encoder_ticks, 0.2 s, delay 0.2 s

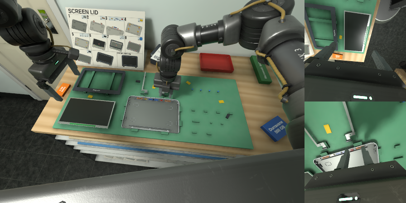R joints 91 15 -111 96 -69 -1 8, 508 -122 62, 0 0 -100, -31 -95 0, 36. L joints 123 33 -123 117 -65 18 -120, 476 250 234, 0 0 -100, -94 34 0, 110. Torso joints 809. Base. Head -7 58. Camera 119 -8 631, 53 -7 -85, -13 -99 0
3084,2222,787,3136,1258,2037,2139,36,3445,2421,643,3378,1310,2254,683,110,809,0,0,2048,1966,2705

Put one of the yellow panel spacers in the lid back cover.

3084,2306,791,3045,1252,2068,2158,36,3445,2421,643,3378,1310,2254,683,110,809,0,0,2048,1968,2705
